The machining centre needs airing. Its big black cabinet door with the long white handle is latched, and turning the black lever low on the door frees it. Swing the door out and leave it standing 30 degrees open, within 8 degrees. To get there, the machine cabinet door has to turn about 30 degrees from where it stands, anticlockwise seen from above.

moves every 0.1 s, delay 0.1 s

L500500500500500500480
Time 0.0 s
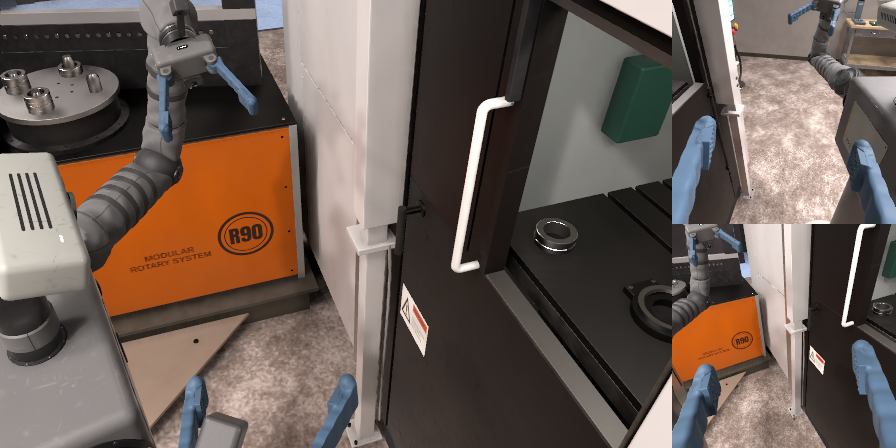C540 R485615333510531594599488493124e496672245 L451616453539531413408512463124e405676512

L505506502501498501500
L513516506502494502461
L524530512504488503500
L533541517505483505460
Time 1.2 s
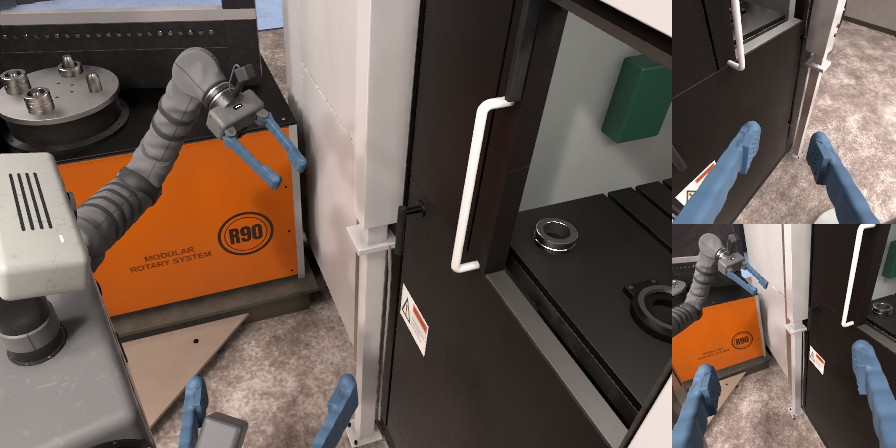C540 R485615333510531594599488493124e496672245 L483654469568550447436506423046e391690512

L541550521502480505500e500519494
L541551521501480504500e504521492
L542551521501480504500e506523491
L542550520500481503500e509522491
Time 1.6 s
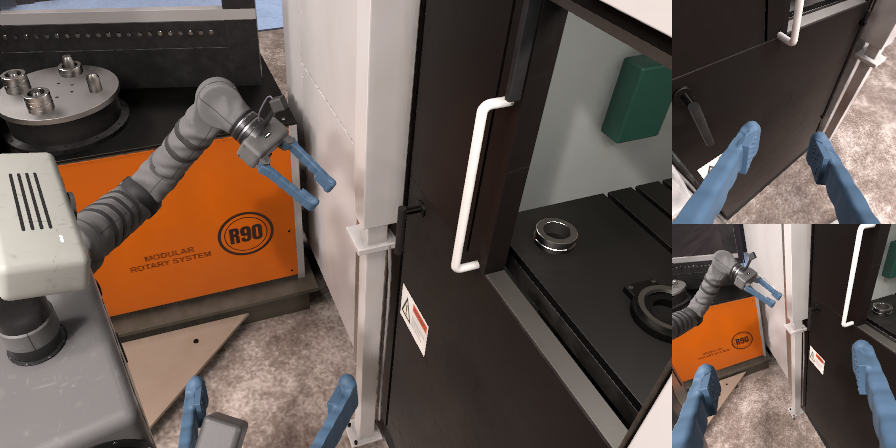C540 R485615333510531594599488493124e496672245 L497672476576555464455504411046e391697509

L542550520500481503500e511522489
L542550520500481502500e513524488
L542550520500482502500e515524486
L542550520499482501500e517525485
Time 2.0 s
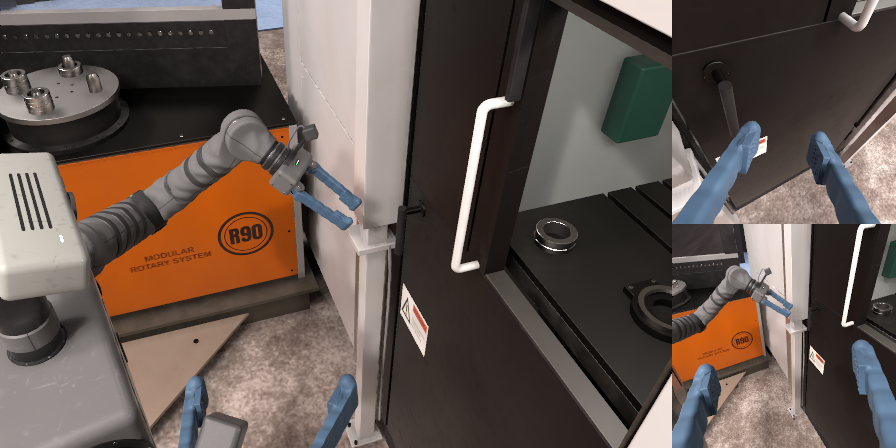C540 R485615333511531594599488493124e496672245 L509686482579557479472503404046e394702507

L542549521499482501500e519526483
L542549520499482500500
L540547519499483500500
L536544517499485500500
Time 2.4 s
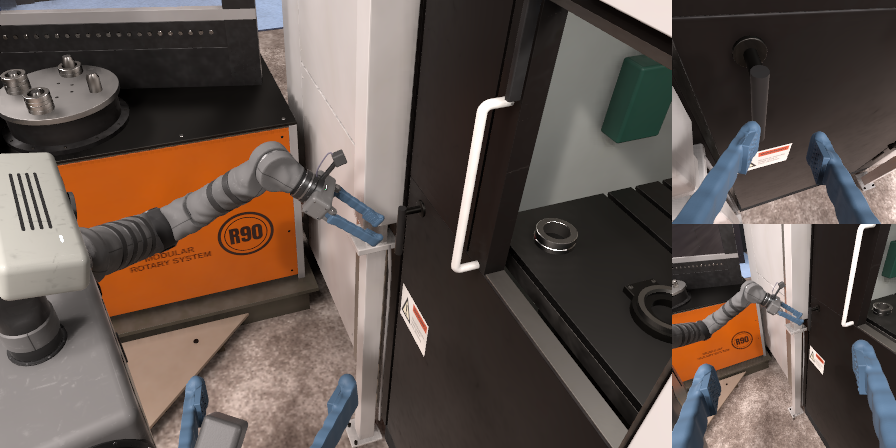C540 R485615333511531594599488493124e496672245 L523703489581558494492501400046e401711501

L531537515500487500500e515511488
L526530512500490500500e512506492
L520522509500492499500e510504494
L514515507500494499500
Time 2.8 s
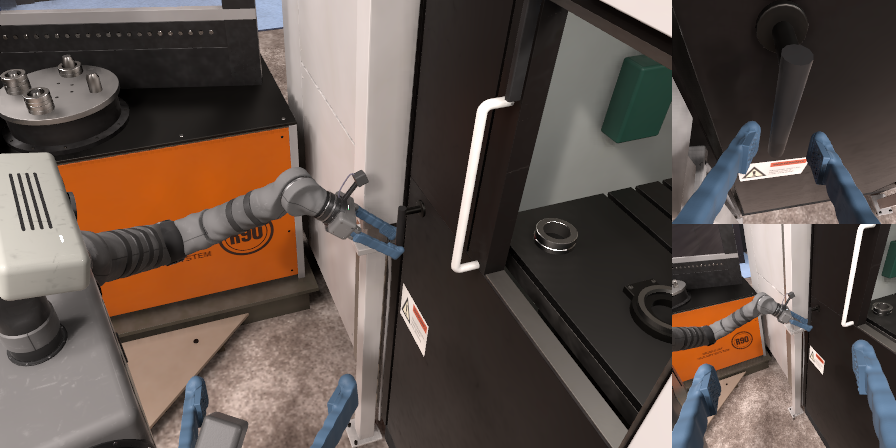C540 R485615333511531594599488493124e496672245 L534716494581558505506500400046e406716496

L508509504
L504505502500498500500
hold
L501501500500499500470
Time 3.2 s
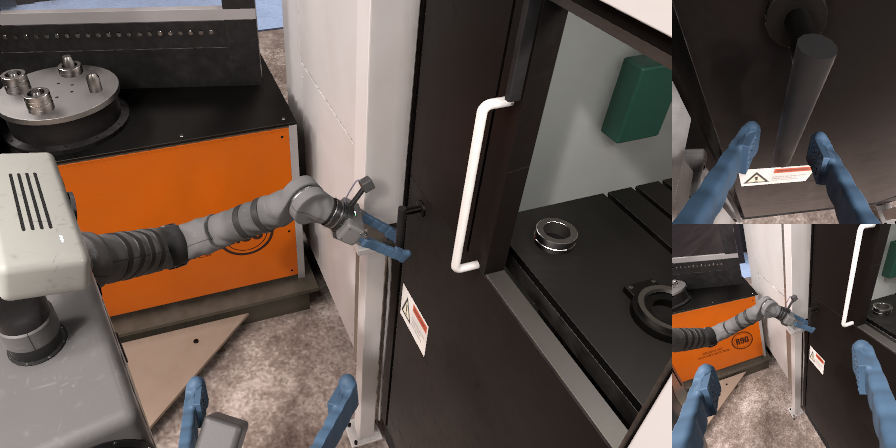C540 R485615333510531594599488493124e496672245 L537719495581558508510500400046e408717495

hold
L500500500500500500500
hold
hold
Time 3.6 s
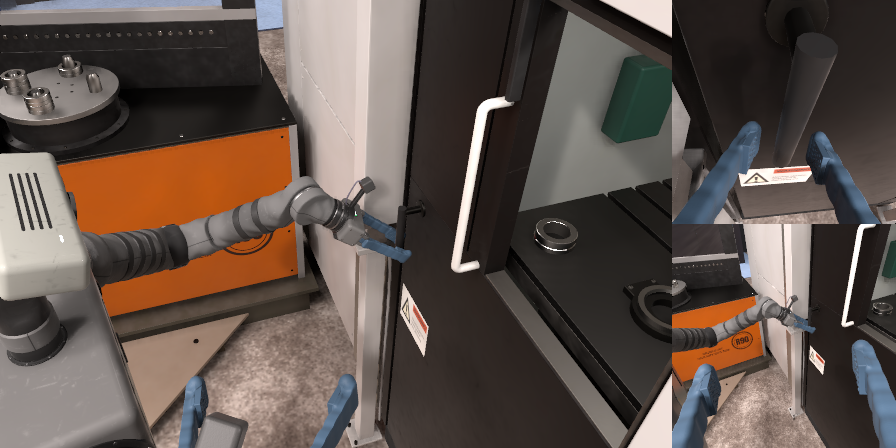C540 R485615333510531594599488493124e496672245 L537719495581558509510500401037e408717494

hold
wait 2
R506497508499503499483 L502499497496497500500e502498501
R512494517498506499467 L504499493491493499500e503496502
R520492528497510498500 L505499488486489498500e505495502
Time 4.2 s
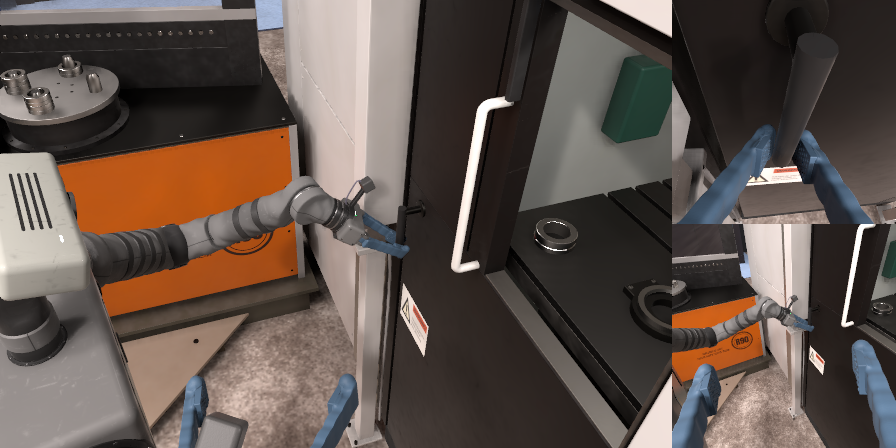C540 R486615334511531594599488492124e496672244 L537719495581558509511499401018e408717495

R526491536496512498460 L505498486484487498500e506496501
R532493545496513498460 L505497485482486498500e507498499
R535496551496513499460 L505497485481486498500e507495501
R536500555496512501474 L505496486481486497500e505490505
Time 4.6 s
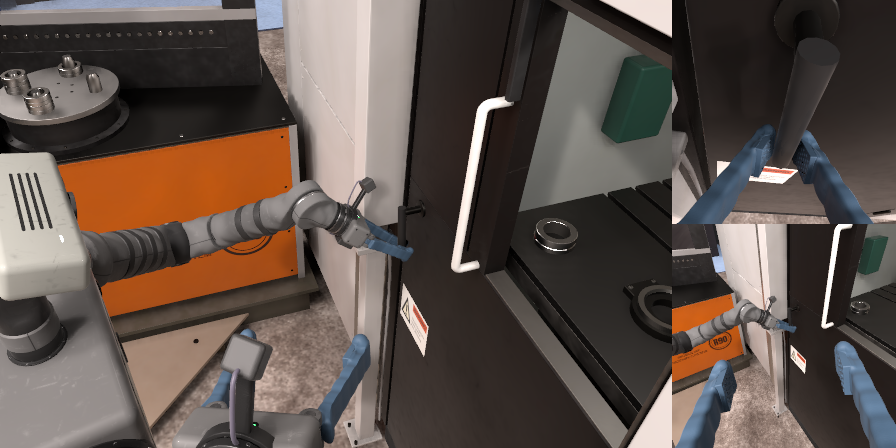C540 R494612345523536590597486481084e488658239 L538719491581558510524482405018e410716495

R536504556497511502473 L504495486481486497500e504485509
R536507557498510503500 L504494486482486498500e504482510
R535511557498508503500 L503494486481486498500e505480510
R534513556499507503500 L504493486481486498500e506480510
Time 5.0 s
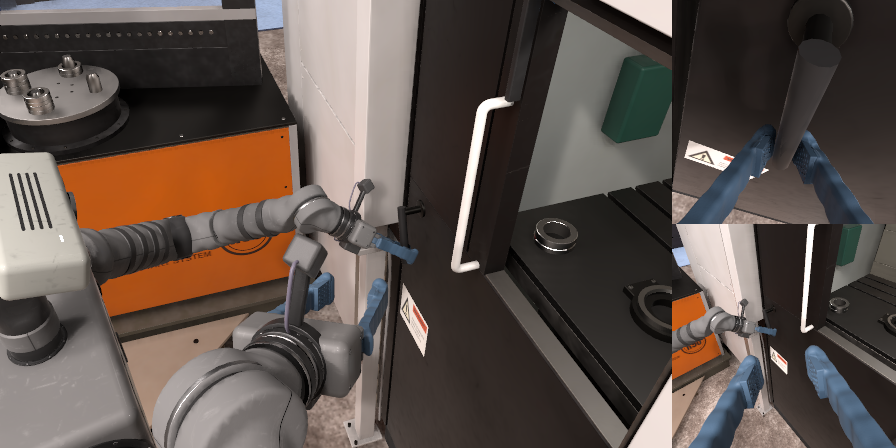C540 R506613364534542584594486469042e479633240 L540717487581558511539461416017e412712497

R533515556499507504500 L503492486481486497500e506480509
R533517556499506504500 L503491486482486497500e507480508
R532518556499506504500 L503489486482486497500e508481507
R532520556500505504500 L503488487481486498500e509482505
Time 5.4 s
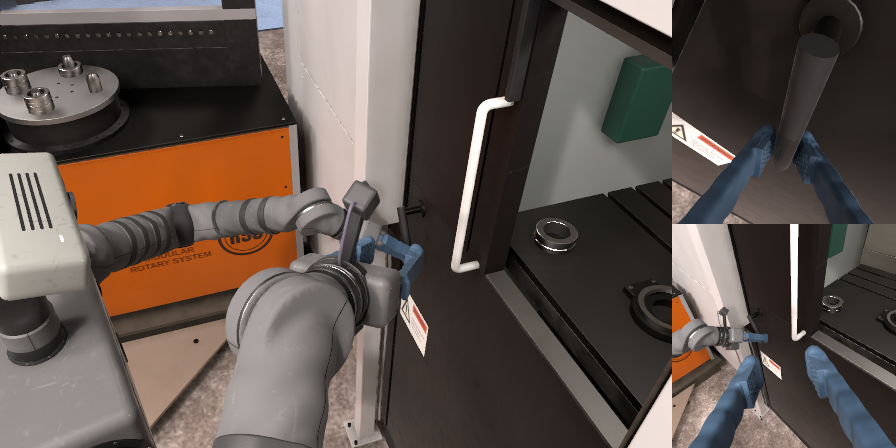C540 R518618383539546580592490461042e477612252 L541715482581558512550444434017e414705500

R531521555500505505500 L504487487481487498500e510483504
R532522555500505505500e518466558 L503486488481487498500e510484503
R532522555500505504500e527477559 L503485489481487497500e510485502
R532523555500505504500e536489558 L503483490481486497500e510487501
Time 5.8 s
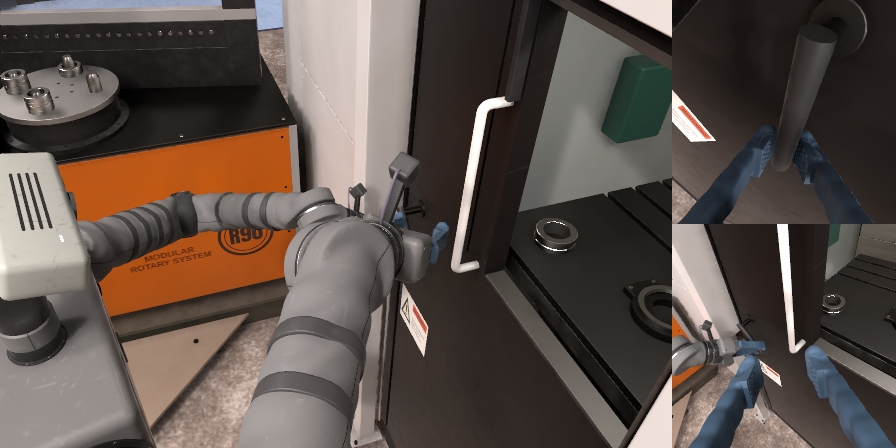C540 R528625402541550577590494456042e482597271 L542711478580559512558430457017e417699501

R532524555500505504500e544501557 L503482490481486497500e510488500
R532524554499505503500e547510556 L503480492481486498500e511490499
R532525553500505503500e546517555 L503480493481486498500e511491498
R530524549500504502500e543522550 L502479495482486497500e510493498
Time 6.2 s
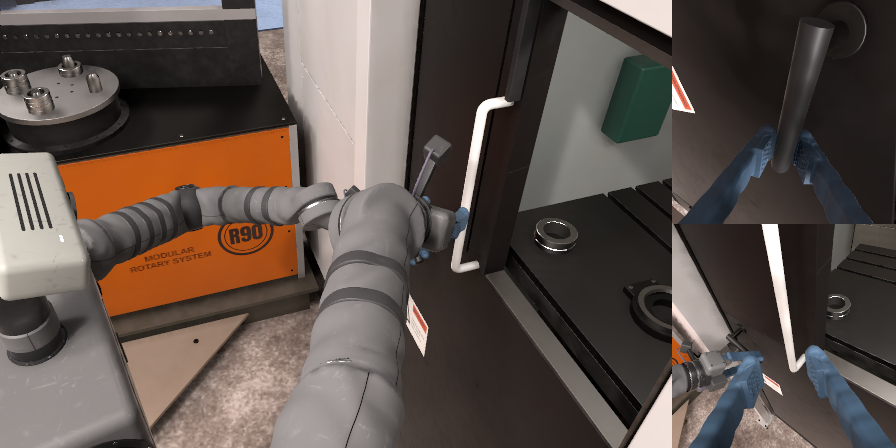C540 R539633420542553573587498451042e495595290 L543705475580559512560422484017e421695502

R527522543500503502500e545533543 L501479495482487497500e509493498
R522519536500502501500e545541535 L501481497485489498500e507493499
R519517529e544548528 L501485498488491498500e505492500
R515514522e537546522 L501490500493495499500
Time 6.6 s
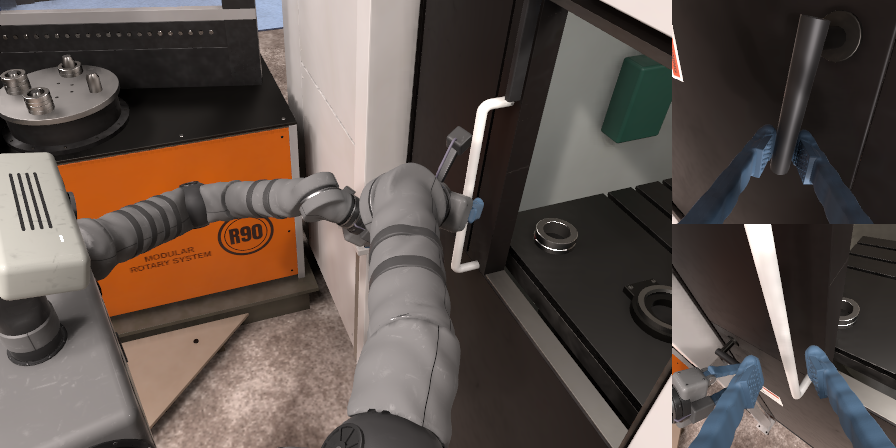C540 R548641435544555571585500448042e510605306 L544699473580559512559420510017e424693501

R512510516501501500500e529541517 L500495500
R508507510e520531511
R505504506501501500500e514522507
Re508513504
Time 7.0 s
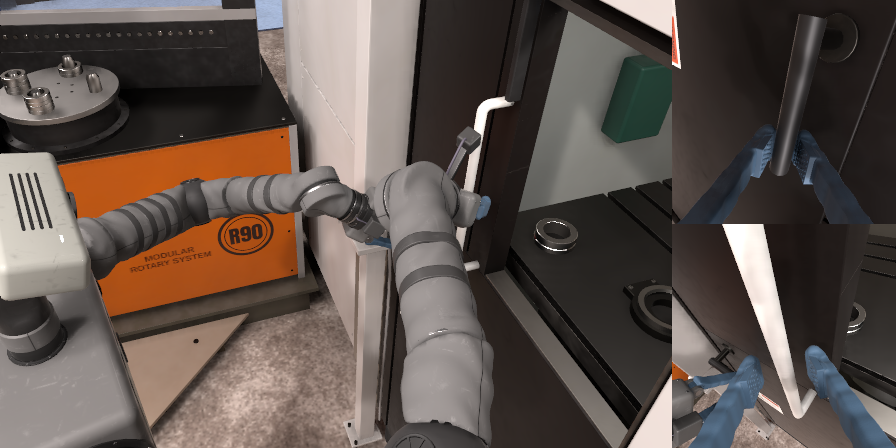C540 R553645442544555571585500447042e521618313 L544696473579560512557420517017e425691501

R501501501
hold
R500500500500500500460 L500499500499500500518
R500500500500500500460
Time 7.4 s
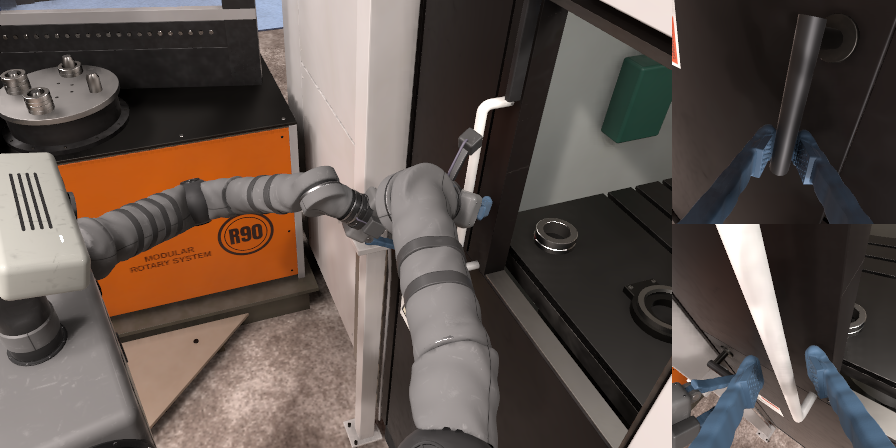C540 R553646443545555571585500447042e523622314 L544696473579559512557420517016e425691501

R500500500500500500460
hold
hold
R500500500500500500470
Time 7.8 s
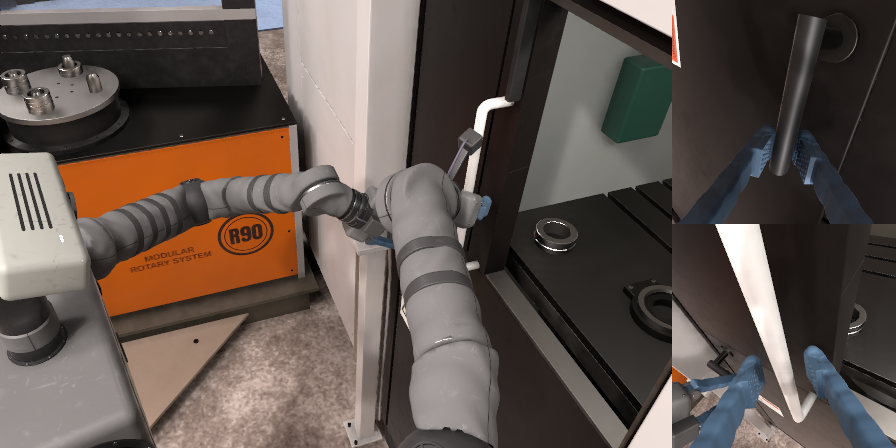C540 R553646443545555571585500447030e523622314 L544696473580559512557420518026e425691501

hold
hold
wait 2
L492496504502503500500e490491508
L483491509503507500500e478483516
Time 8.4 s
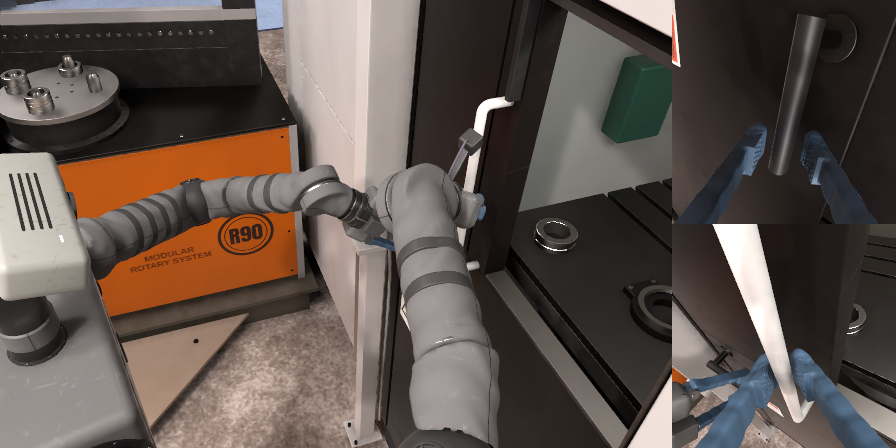C540 R553646443545555571585500447013e523622314 L544696473579560512557420518035e425691501

L471484516505511501500
L462481520505515501500
L454478525507518501500
L448477529508520501507
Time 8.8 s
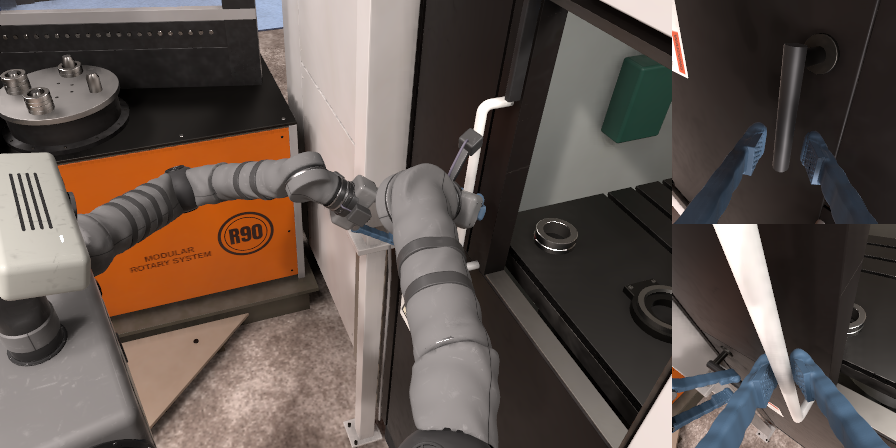C540 R553646443545555571585500447013e523622314 L536692477580560506559420508035e415686507

L445478532509521500500
L443480533508521500520
L444482536508521499500
R498500500 L445483538508519499533
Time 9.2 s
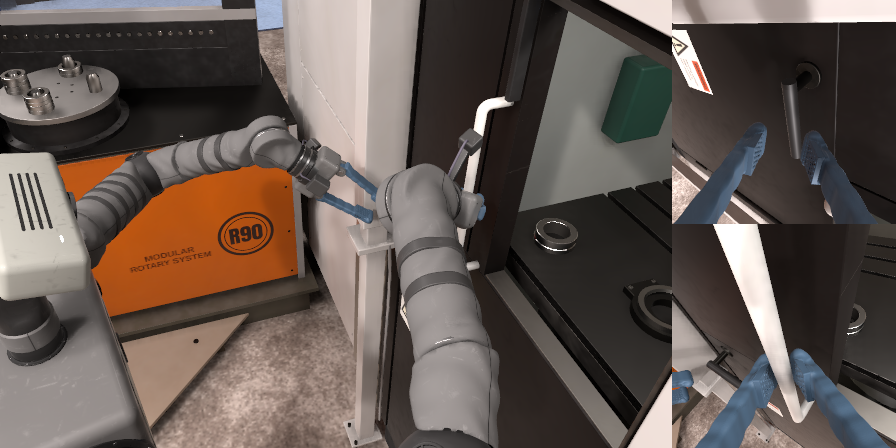C540 R553646443545555571585500447013e523622313 L518685487580560494559420486035e394681513

R495500499500499500500 L447486542507518498500
R489500496500497500500e497496493 L449488544507516498508
R480500492500494500500e496495487 L455490542505513498500
R471500488500492500500e495494480 L462491538504510498505
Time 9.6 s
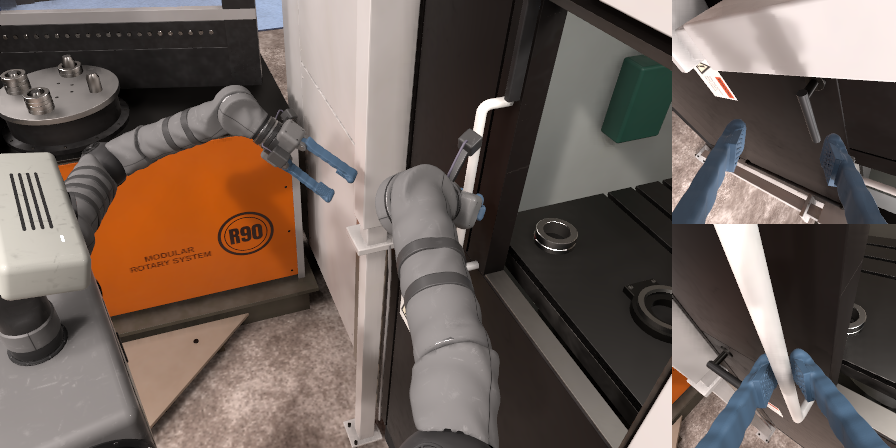C540 R553646442544554571585500447013e523622313 L500680501578559482552421467075e373676514

R460500482499489501500 L471494530503508498500
R451500476499487501500 L478495522
R446500470499485501500e491496462 L486498512502503499500
R445500467499485501500
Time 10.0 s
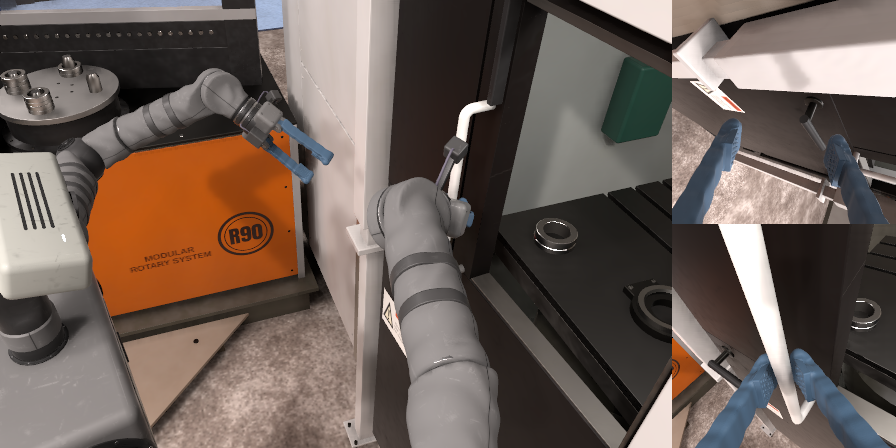C540 R542646437535554577591499459014e521621302 L489678513578558476546422458080e362672513

R448500465499484501500
R451500464499484501500 L500500501
R456500464500485500500e490509460
R461500466500486500500e489509462
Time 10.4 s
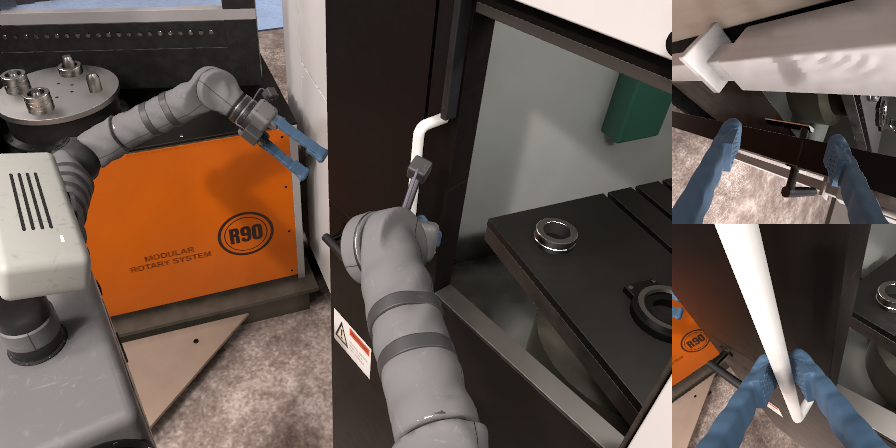C540 R527646427521555581597500475013e518622291 L488677514578558476545422457080e362672513

R467500470500488500500e491510468
R473500475500490500500
R480500480500492500500
R485500486501494500500
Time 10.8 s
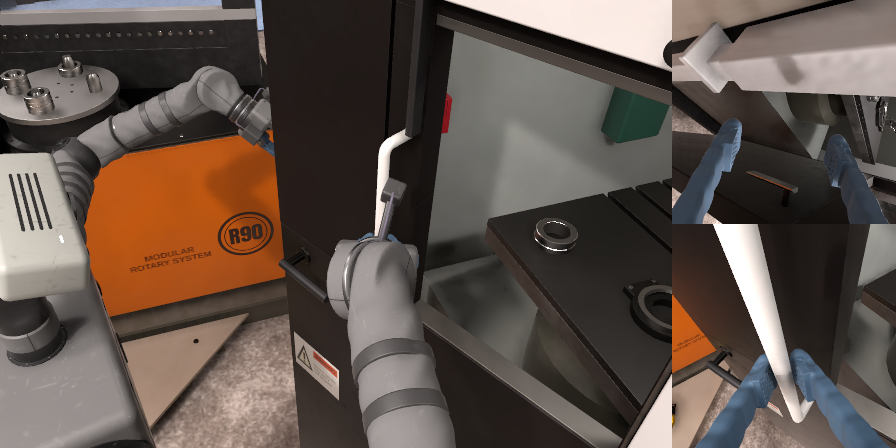C540 R515646415509555583599500489013e515625279 L488677514578558476545422457080e362672513

R490500491501496500500
R493500495501497500530
hold
R497500501500499500500
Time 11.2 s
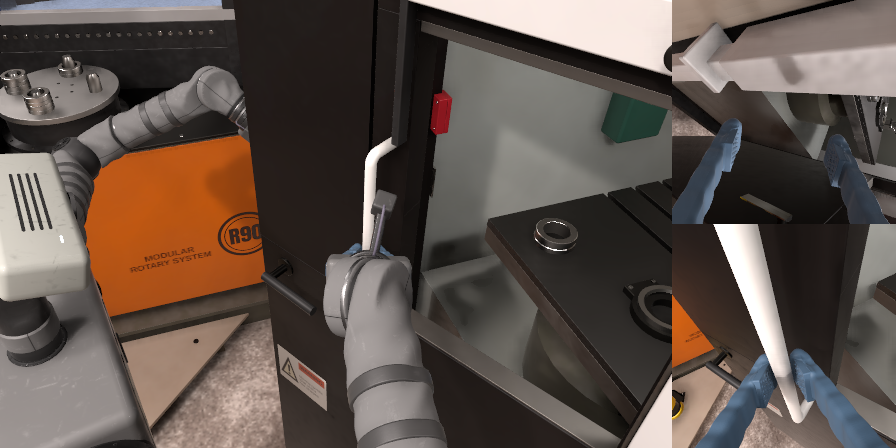C540 R511646410504554584600500495013e514628275 L488677514578558476545422457080e362672513

hold
hold
hold
hold
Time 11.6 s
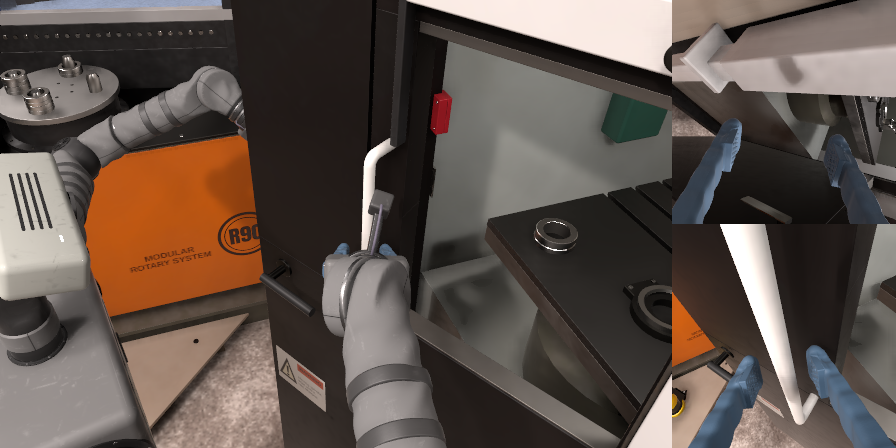C540 R510646411503555584600500496044e514628275 L488677514578558476546422457080e362672513

hold
R500495492
R500489482500500500516
R499480470
R499474461500500500540
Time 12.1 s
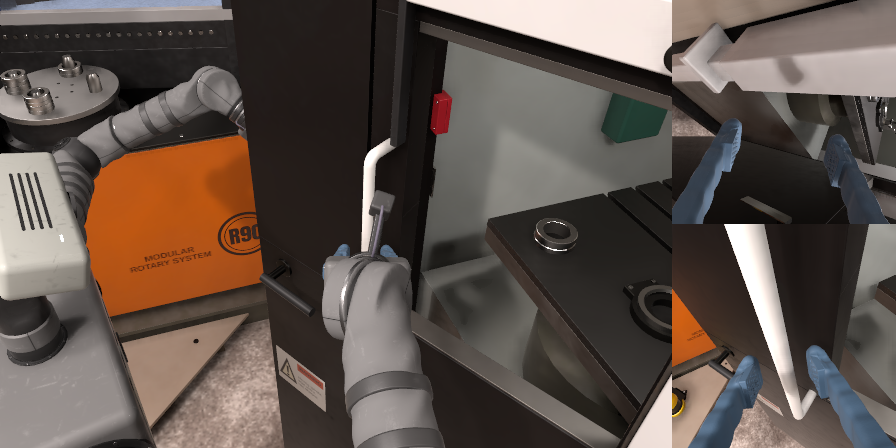C540 R510644407503554584600500496044e513629273 L488677514578558476545422457080e362672513

R498470455500500500540e484513470
R498469453500500500540
R498473458499500500535
R499479467
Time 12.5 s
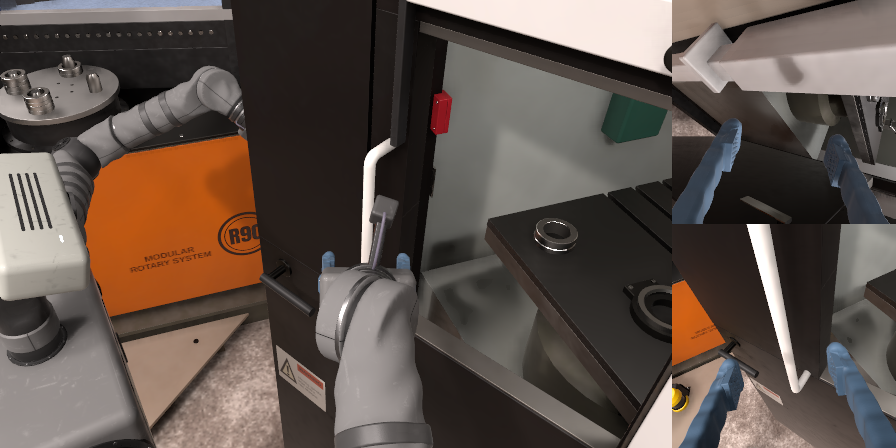C540 R509634392504554584600500496084e508633263 L488677514578558476545422457080e362672513

R499487480
R500494490
hold
hold
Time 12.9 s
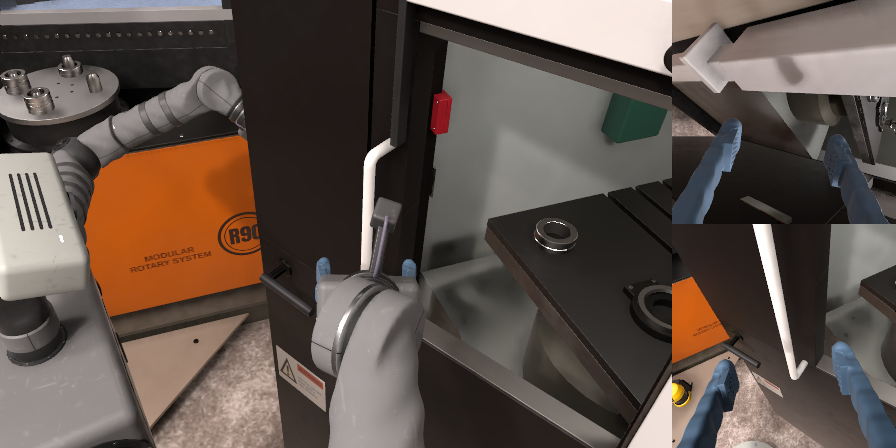C540 R509630385504555584600500496090e504635258 L488677514578558476545422457080e362672513

R500500500
hold
hold
hold
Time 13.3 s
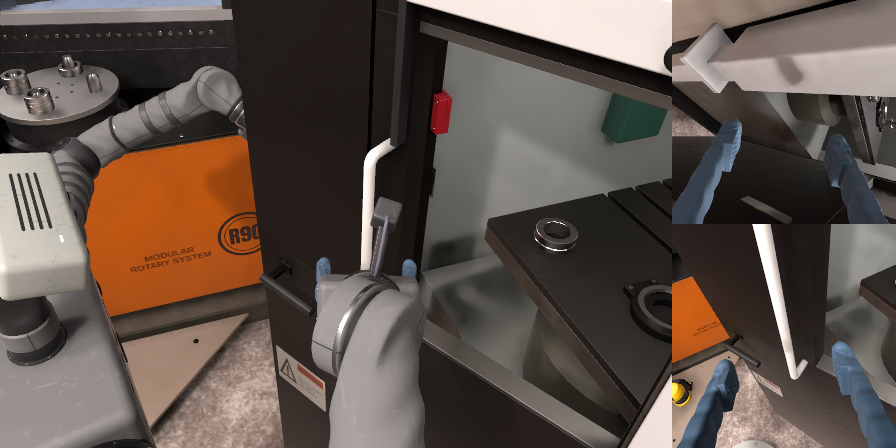C540 R509630385504555584600500496090e504635258 L488677514578558476546422457080e362672513

hold
hold
hold
hold
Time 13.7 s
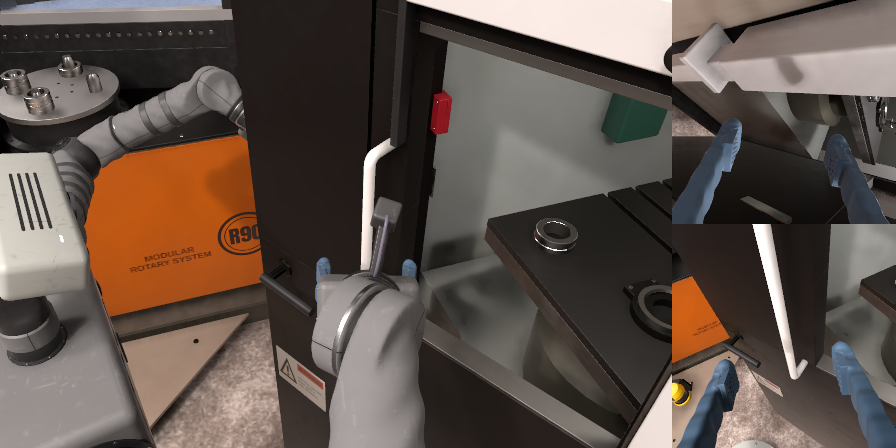C540 R509630385504555584600500496090e504635258 L488677514578558476546422457080e362672513

done
